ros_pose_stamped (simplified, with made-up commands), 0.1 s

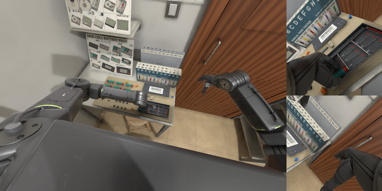R 527 -264 215, 0 0 -100, 99 14 0, 81, tips 13 -10 103, 18 89 104, 3 89 105, -11 90 102, -24 88 86. L 376 63 50, -34 1 -94, -94 1 34, 27, tips 13 -20 105, 19 -59 106, 5 -59 105, -8 -34 54, -18 -33 49. Base. Head 12 60. Camera 119 13 695, 49 11 -87, 21 -98 0
right_pose: {position: {x: 0.5268, y: -0.2635, z: 0.2145}, orientation: {x: 0.655, y: 0.756, z: 0.000, w: 0.001}}
right_gripper: {position: 0.0806}
right_thumb: {thumb_x: 0.0126, thumb_y: -0.0103, thumb_z: 0.1033}
right_index: {index_x: 0.0177, index_y: 0.0890, index_z: 0.1043}
right_middle: {middle_x: 0.0033, middle_y: 0.0895, middle_z: 0.1053}
right_ring: {ring_x: -0.0105, ring_y: 0.0899, ring_z: 0.1022}
right_little: {little_x: -0.0237, little_y: 0.0878, little_z: 0.0858}
left_pose: {position: {x: 0.3763, y: 0.0633, z: 0.0505}, orientation: {x: 0.691, y: -0.701, z: -0.123, w: 0.122}}
left_gripper: {position: 0.0268}
left_thumb: {thumb_x: 0.0127, thumb_y: -0.0196, thumb_z: 0.1046}
left_index: {index_x: 0.0194, index_y: -0.0591, index_z: 0.1055}
left_middle: {middle_x: 0.0050, middle_y: -0.0590, middle_z: 0.1048}
left_ring: {ring_x: -0.0084, ring_y: -0.0345, ring_z: 0.0545}
left_little: {little_x: -0.0181, little_y: -0.0334, little_z: 0.0493}
base: {forward: 0.0000, left: 0.0000, turn_left: 0.000}
head: {pan: 0.211, tilt: 1.046}

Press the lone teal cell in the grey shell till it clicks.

right_pose: {position: {x: 0.5269, y: -0.2636, z: 0.2144}, orientation: {x: 0.655, y: 0.756, z: 0.000, w: 0.002}}
left_pose: {position: {x: 0.3615, y: 0.0645, z: 0.0540}, orientation: {x: 0.688, y: -0.704, z: -0.125, w: 0.121}}
left_thumb: {thumb_x: 0.0128, thumb_y: -0.0197, thumb_z: 0.1046}
left_index: {index_x: 0.0192, index_y: -0.0589, index_z: 0.1054}
left_middle: {middle_x: 0.0050, middle_y: -0.0591, middle_z: 0.1048}
left_ring: {ring_x: -0.0084, ring_y: -0.0335, ring_z: 0.0553}
left_little: {little_x: -0.0181, little_y: -0.0334, little_z: 0.0502}
